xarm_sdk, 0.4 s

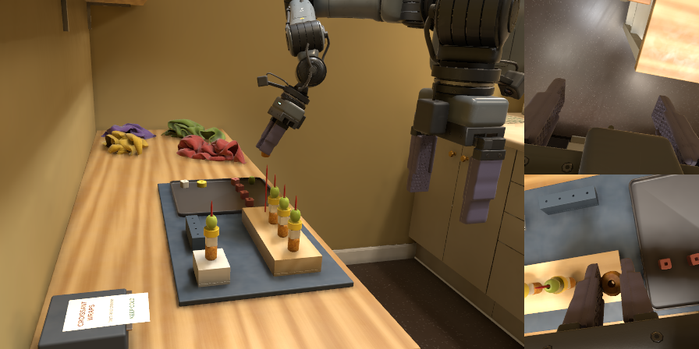R 439 -225 206, 50 0 -87, 0 -100 0, 21. L 390 372 294, 0 0 -100, 0 -100 0, 94. Base. Camera 746 806 471, -27 -92 -30, -96 27 4
right.set_servo_cartesian([438.6, -225.0, 205.6, 180.0, -30.1, 0.1])
right.set_gripper_position(194)
left.set_servo_cartesian([390.5, 371.8, 293.6, -180.0, 0.0, 0.0])
left.set_gripper_position(850)
base.move(0.0, 0.0, 0.0)

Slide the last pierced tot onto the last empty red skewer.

right.set_servo_cartesian([442.7, -199.1, 191.3, 180.0, -30.0, 0.1])
right.set_gripper_position(186)
left.set_servo_cartesian([390.3, 371.9, 293.4, -180.0, 0.0, 0.0])
base.move(0.0, -0.3, 0.0)
